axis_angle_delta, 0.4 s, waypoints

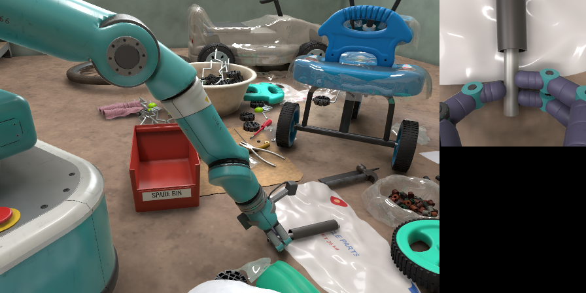R 491 -347 6, 39 -34 -86, -60 -80 4, 7, tips 0 -13 107, 10 8 108, -10 9 108. Camera -53 -548 505, 75 49 -45, 55 -83 1

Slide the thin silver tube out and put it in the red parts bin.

position: -1.1 0.8 0.7; rotation: -0.90 0.44 0.01 3.8; gripper: 0.0; thumb: 0.0 0.4 -0.2; index: 0.0 -0.1 0.0; middle: 0.0 -0.3 -0.2
